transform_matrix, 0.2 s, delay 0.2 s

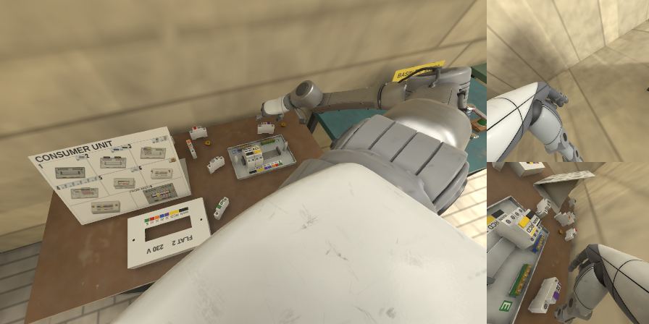R 478 -559 112, 30 -23 -93, 68 73 3, 49, tips 11 6 134, 16 96 136, 7 47 80, -11 44 71. L 378 538 671, 84 -53 7, -54 -84 7, 104, tips 9 10 133, 25 -112 135, 6 -113 135, -11 -113 131. Base. Head -43 58. Camera 100 -47 759, 38 -36 -85, -69 -73 0
right matrix: -0.670 0.679 0.299 0.478 0.639 0.733 -0.233 -0.559 -0.377 0.035 -0.925 0.112; gripper: 0.049; thumb: 0.011 0.006 0.134; index: 0.016 0.096 0.136; middle: 0.007 0.047 0.080; ring: -0.011 0.044 0.071
left matrix: -0.024 -0.536 0.844 0.378 0.098 -0.841 -0.531 0.538 0.995 0.070 0.073 0.671; gripper: 0.104; thumb: 0.009 0.010 0.133; index: 0.025 -0.112 0.135; middle: 0.006 -0.113 0.135; ring: -0.011 -0.113 0.131
base: 0.000 0.000 0.000
head: -0.756 1.018

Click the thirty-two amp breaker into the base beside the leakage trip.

right matrix: -0.670 0.680 0.298 0.491 0.640 0.732 -0.233 -0.569 -0.376 0.034 -0.926 0.074; gripper: 0.027; thumb: 0.014 0.022 0.134; index: 0.016 0.081 0.135; middle: 0.006 0.047 0.080
